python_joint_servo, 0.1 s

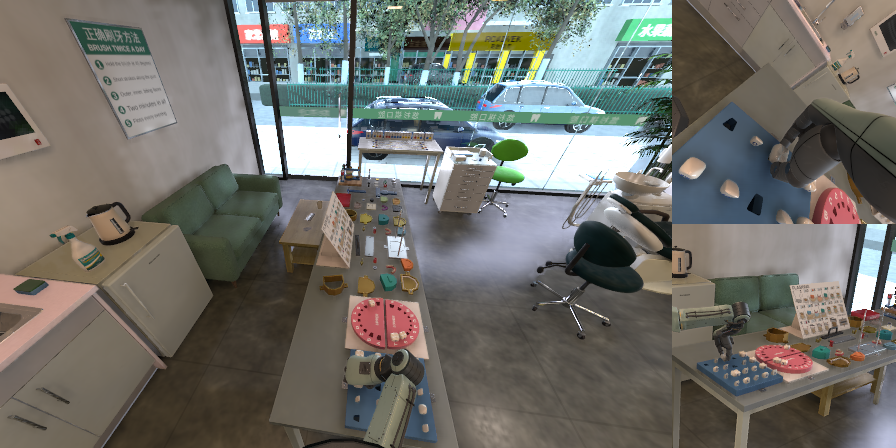R joints 26 -2 99 39 -99 -109, 450 -42 26, 21 -2 -98, 8 100 0, 15, tips 19 32 149, 20 79 150, 8 52 83, -14 48 73. Torso joints 819. Base. Head 5 36. Camera 117 7 939, 81 7 -59, 8 -100 0
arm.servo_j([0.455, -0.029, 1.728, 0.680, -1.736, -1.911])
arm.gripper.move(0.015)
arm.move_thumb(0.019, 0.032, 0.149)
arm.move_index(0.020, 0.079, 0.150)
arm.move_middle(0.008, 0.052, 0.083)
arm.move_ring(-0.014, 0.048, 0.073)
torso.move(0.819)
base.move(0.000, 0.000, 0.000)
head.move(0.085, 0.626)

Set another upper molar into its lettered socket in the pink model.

arm.servo_j([0.455, -0.028, 1.778, 0.687, -1.776, -1.878])
arm.gripper.move(0.000)
arm.move_thumb(0.021, 0.049, 0.144)
arm.move_index(0.023, 0.063, 0.146)
arm.move_middle(0.008, 0.053, 0.080)
arm.move_ring(-0.014, 0.049, 0.071)
